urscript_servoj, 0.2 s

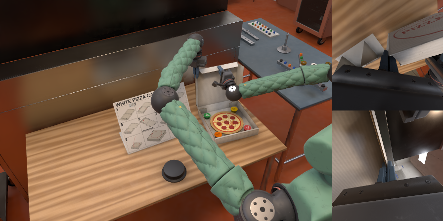R joints 105 22 -113 98 -4 -75 22, 971 38 1123, 99 3 14, -14 0 99, 2. L joints 110 25 -107 63 112 -94 2, 973 177 1098, -9 0 -100, -55 -84 5, 2. Torso joints 590. Base. Camera -331 587 2023, 75 -12 -65, -22 -97 -6
servoj([1.8263, 0.3767, -1.9709, 1.7182, -0.0646, -1.3078, 0.3914]) # right
rq_move(250) # right
servoj([1.9145, 0.4357, -1.8703, 1.1017, 1.9591, -1.6420, 0.0432]) # left
rq_move(250) # left
set_torso([0.590])
set_base([0.000, 0.000, 0.0000])

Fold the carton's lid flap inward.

servoj([1.7695, 0.3321, -2.0332, 1.6394, -0.3974, -1.4643, 0.5193]) # right
rq_move(255) # right
servoj([1.9153, 0.4350, -1.8700, 1.0993, 1.9615, -1.6462, 0.0419]) # left
rq_move(253) # left
set_torso([0.589])
set_base([0.000, 0.000, 0.0001])
